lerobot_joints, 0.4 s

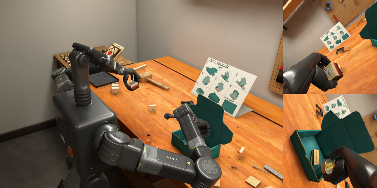R joints 68 39 -66 113 39 -86 35, 505 -143 137, 14 -27 -95, 91 41 2, 47, tips 15 15 125, 21 77 126, 4 77 126, -13 72 121, -28 73 109. L joints 36 81 -14 133 61 -74 47, 416 336 261, 26 0 -97, -97 -1 -26, 45, tips 15 -13 124, 21 -73 125, 4 -73 125, -12 -73 122, -28 -69 110. Torso joints 347. Base. Camera -292 -878 934, 47 75 -46, 85 -53 0
{"right_j1.pos": 67.9, "right_j2.pos": 38.8, "right_j3.pos": -66.3, "right_j4.pos": 113.0, "right_j5.pos": 39.4, "right_j6.pos": -85.9, "right_j7.pos": 35.2, "right_grip.pos": 49, "right_thumb_x.pos": 15.3, "right_thumb_y.pos": 15.1, "right_thumb_z.pos": 124.5, "right_index_x.pos": 20.7, "right_index_y.pos": 76.7, "right_index_z.pos": 125.6, "right_middle_x.pos": 4.1, "right_middle_y.pos": 76.9, "right_middle_z.pos": 125.6, "right_ring_x.pos": -12.6, "right_ring_y.pos": 72.2, "right_ring_z.pos": 121.1, "right_little_x.pos": -27.7, "right_little_y.pos": 72.9, "right_little_z.pos": 109.1, "left_j1.pos": 35.6, "left_j2.pos": 80.9, "left_j3.pos": -13.9, "left_j4.pos": 132.8, "left_j5.pos": 61.3, "left_j6.pos": -74.4, "left_j7.pos": 46.9, "left_grip.pos": 47, "left_thumb_x.pos": 15.2, "left_thumb_y.pos": -12.7, "left_thumb_z.pos": 124.3, "left_index_x.pos": 21.3, "left_index_y.pos": -73.2, "left_index_z.pos": 125.4, "left_middle_x.pos": 4.3, "left_middle_y.pos": -73.1, "left_middle_z.pos": 125.1, "left_ring_x.pos": -12.5, "left_ring_y.pos": -73.0, "left_ring_z.pos": 121.5, "left_little_x.pos": -27.9, "left_little_y.pos": -68.9, "left_little_z.pos": 109.6, "t1.pos": 347.0, "forward.pos": 0.0, "left.pos": 0.0, "turn_left.pos": 0.0}

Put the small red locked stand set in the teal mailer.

{"right_j1.pos": 68.1, "right_j2.pos": 29.9, "right_j3.pos": -70.0, "right_j4.pos": 100.5, "right_j5.pos": 34.7, "right_j6.pos": -82.6, "right_j7.pos": 31.8, "right_grip.pos": 34, "right_thumb_x.pos": 15.8, "right_thumb_y.pos": 28.0, "right_thumb_z.pos": 122.7, "right_index_x.pos": 20.0, "right_index_y.pos": 68.0, "right_index_z.pos": 124.2, "right_middle_x.pos": 4.7, "right_middle_y.pos": 72.7, "right_middle_z.pos": 125.0, "right_ring_x.pos": -12.6, "right_ring_y.pos": 72.6, "right_ring_z.pos": 121.2, "right_little_x.pos": -27.6, "right_little_y.pos": 72.8, "right_little_z.pos": 109.1, "left_j1.pos": 35.8, "left_j2.pos": 80.7, "left_j3.pos": -13.9, "left_j4.pos": 132.8, "left_j5.pos": 61.4, "left_j6.pos": -74.7, "left_j7.pos": 46.9, "left_grip.pos": 32, "left_thumb_x.pos": 16.3, "left_thumb_y.pos": -34.6, "left_thumb_z.pos": 120.4, "left_index_x.pos": 20.5, "left_index_y.pos": -60.6, "left_index_z.pos": 122.6, "left_middle_x.pos": 3.8, "left_middle_y.pos": -65.9, "left_middle_z.pos": 123.2, "left_ring_x.pos": -11.9, "left_ring_y.pos": -70.5, "left_ring_z.pos": 120.7, "left_little_x.pos": -27.8, "left_little_y.pos": -68.8, "left_little_z.pos": 109.6, "t1.pos": 347.1, "forward.pos": 0.1, "left.pos": 0.0, "turn_left.pos": 0.0}
